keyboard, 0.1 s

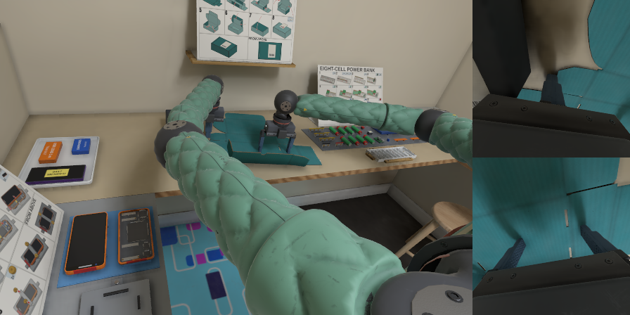R 235 586 963, 0 100 0, 99 0 14, 110. L -41 587 1025, 0 100 0, 99 0 12, 0. Base. Camera 600, 7 56 83, 99 -13 0

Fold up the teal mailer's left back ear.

L> r4 l2
